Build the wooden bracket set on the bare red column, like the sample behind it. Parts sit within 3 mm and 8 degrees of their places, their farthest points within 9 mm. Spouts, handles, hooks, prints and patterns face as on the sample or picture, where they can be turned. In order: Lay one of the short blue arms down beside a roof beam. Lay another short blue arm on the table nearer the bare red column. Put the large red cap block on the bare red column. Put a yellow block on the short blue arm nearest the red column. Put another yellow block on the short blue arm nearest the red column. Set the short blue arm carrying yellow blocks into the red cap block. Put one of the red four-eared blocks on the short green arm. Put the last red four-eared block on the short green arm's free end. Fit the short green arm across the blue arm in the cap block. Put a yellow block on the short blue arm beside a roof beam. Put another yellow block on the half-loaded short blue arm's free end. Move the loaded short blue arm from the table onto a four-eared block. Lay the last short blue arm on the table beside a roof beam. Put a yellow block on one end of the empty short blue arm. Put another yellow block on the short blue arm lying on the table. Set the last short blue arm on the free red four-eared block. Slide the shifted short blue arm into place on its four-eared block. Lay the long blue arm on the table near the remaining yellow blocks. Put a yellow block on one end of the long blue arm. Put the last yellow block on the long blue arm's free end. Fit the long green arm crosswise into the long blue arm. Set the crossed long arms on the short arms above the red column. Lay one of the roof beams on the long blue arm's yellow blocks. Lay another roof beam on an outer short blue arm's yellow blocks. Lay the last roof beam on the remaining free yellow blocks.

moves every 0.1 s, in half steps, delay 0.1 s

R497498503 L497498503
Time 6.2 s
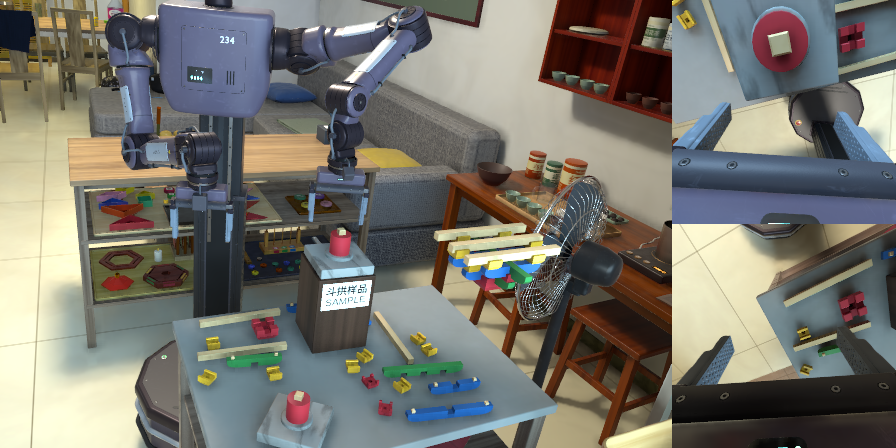C525 R440658560500600500600500505110e387631629 L517646575500600500400500495110e552536628

R497498500
R494500497497498500500
R490500490491496503500
R485498481489494506500
R479498473484492507500
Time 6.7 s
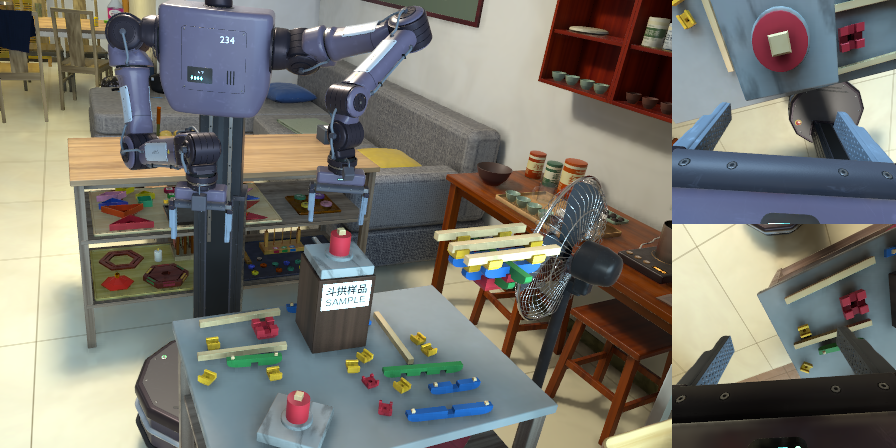C525 R439658559499600497600501506110e386631628 L517646575500600500400500495110e552536627

R475498466480488508500
R469496460477484511500
R468496456474482511500
R465494450472480514500
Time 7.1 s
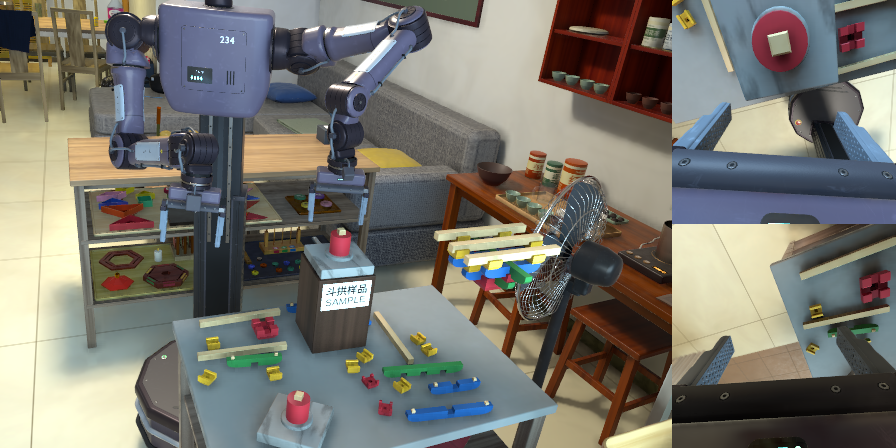C525 R434657551493598483598510515110e379630624 L517646575500600500400500495110e552536627

R461490449470476515500
R458488446469472517500
R455490446469470519500
R452488449473468521500
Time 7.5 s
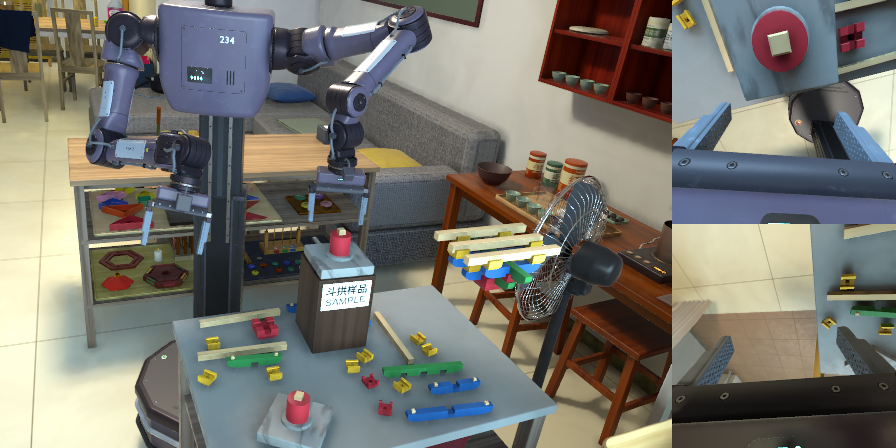C525 R426656539487590459592526528110e366628619 L517646575500600500400500495110e552536628

R450490454474464522500
R447494460476462524500
R441496465480460525500e420452481
R435502474486460525500e421446485
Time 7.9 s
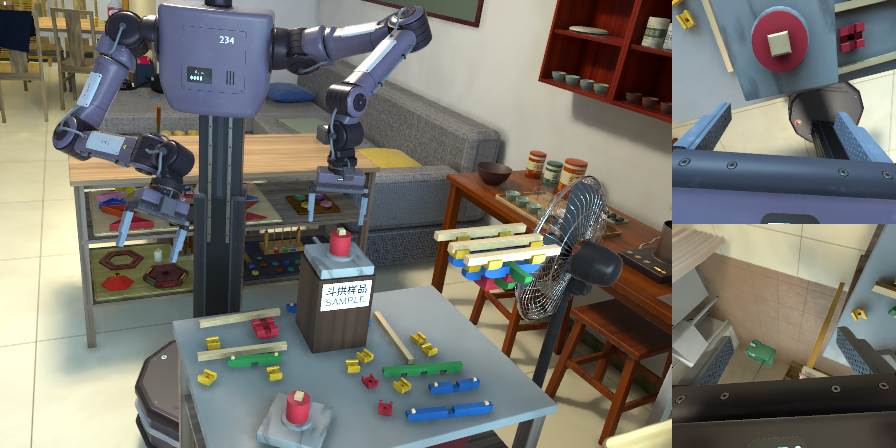C525 R415654528486577438575549544110e348620613 L517646575500600500400500495110e552536628

R427508482491462525500e421440491
R417514492497462528500e424436499
R408518503503464528500e425434509
R398522516508468526500e428430515
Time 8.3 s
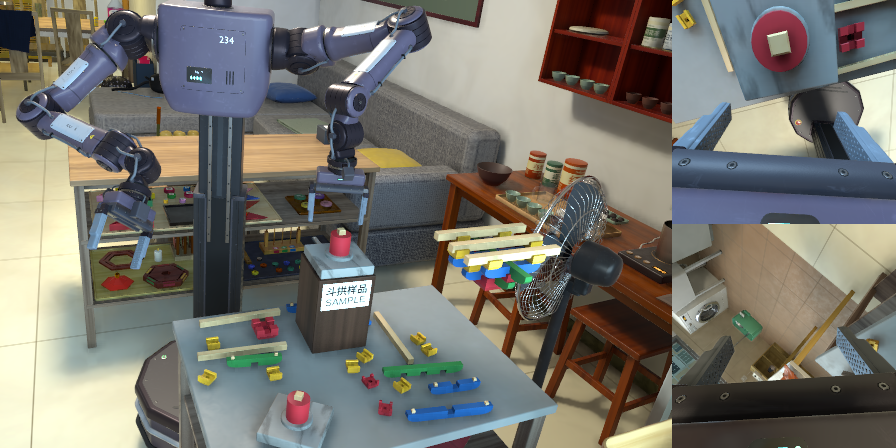C525 R399656523491570429547566559110e330606612 L517646575500600500400500495110e552536628

R387526527512472524500e430426523
R377526540518476524500e436424532
R369526552524480521500e443426539
R368522565527484516500e450428546
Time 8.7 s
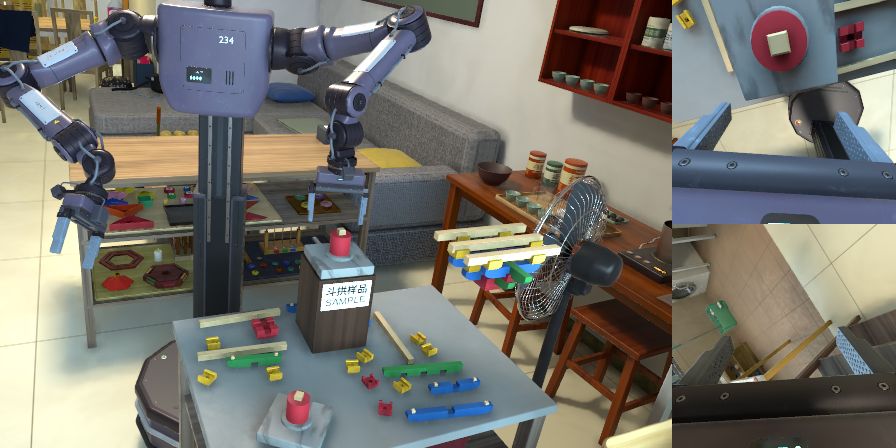C525 R374662529493575434519566573110e313589617 L517646575500600500400500495110e552536628

R368516576528490514500e456430552
R372508586528496512500e465436556
R380504595528502506500e472440561
R391500603528506503500e480446562
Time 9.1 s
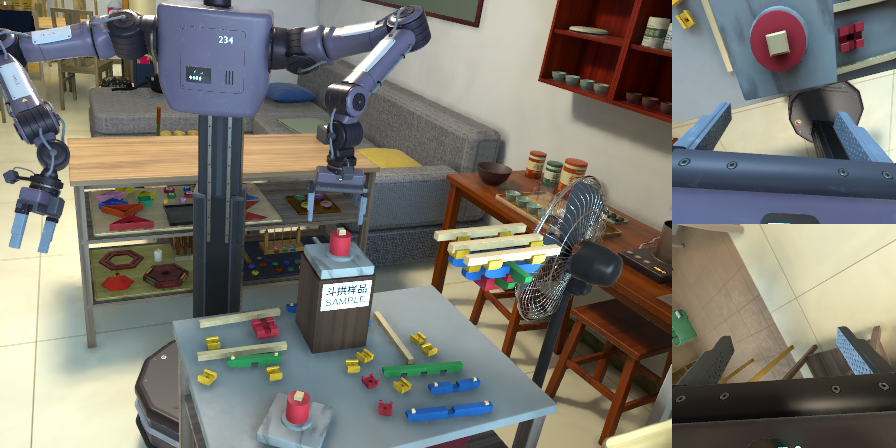C525 R345666545489586450506551586110e303573630 L517646575500600500400500495110e552536628

R403496606528508500500
R415494608528510497500
R429492608526512495500e494462562
R446490605521514493500e498472564
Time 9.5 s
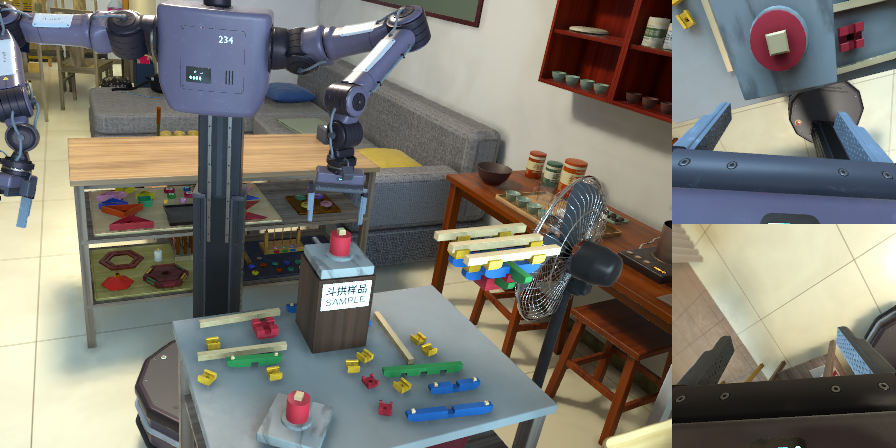C525 R323665569486595471511531595110e299561645 L517646575500600500400500495110e552536628

R459490601520514492500e502478559
R471490593518514490500e505480551
R481492586517514489500e507486547
R488494576516514490500e507492538
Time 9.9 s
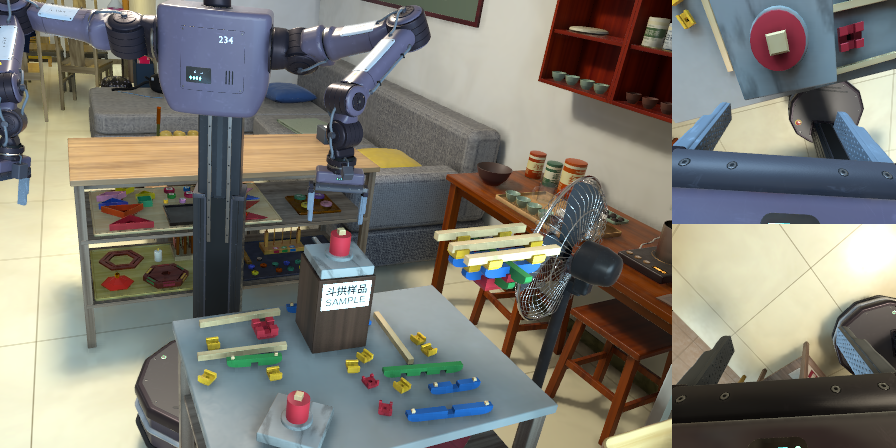C525 R313663591491599487523515596110e300554660 L517646575500600500400500495110e552536627

R494494565511512492500e508494537
R499494554509510492500e508496531
R501494541507508493500e505498520
R501496533506504494500e504498516
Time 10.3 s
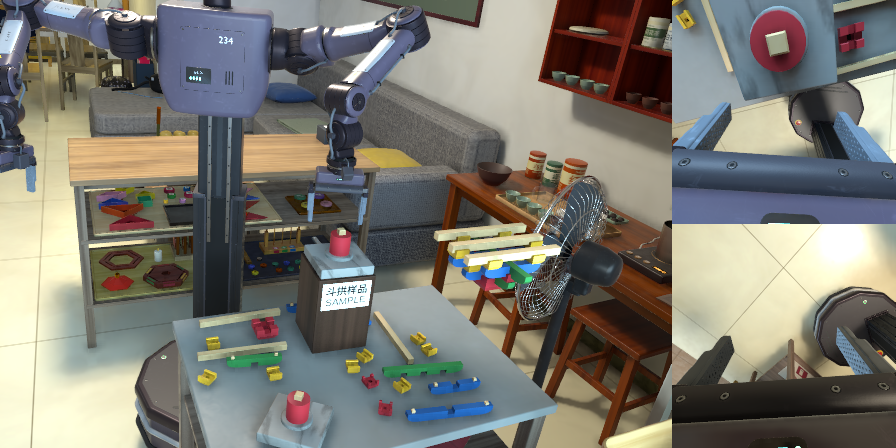C525 R311662605497600497532504595110e302552669 L517646575500600500400500495110e552536628

R501498521503502497500
R503498509501502499500
hold
hold
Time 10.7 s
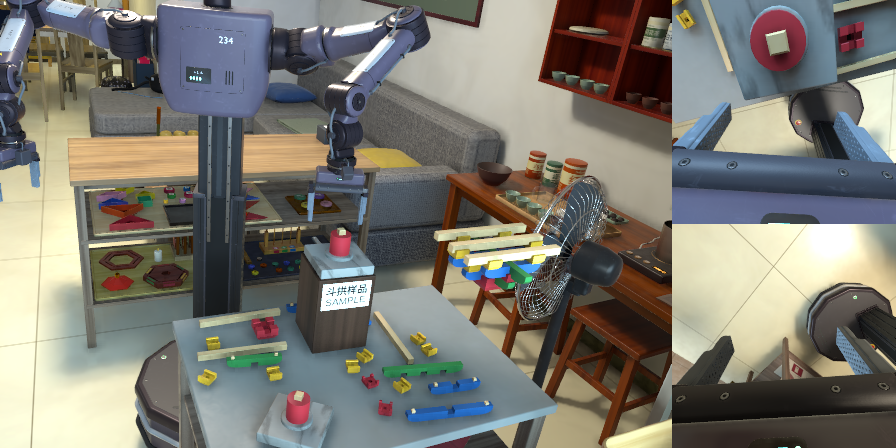C525 R311662610500600500535500594110e303552672 L517646575500600500400500495110e552536627

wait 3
R500498503
R501498504
R501498504
hold
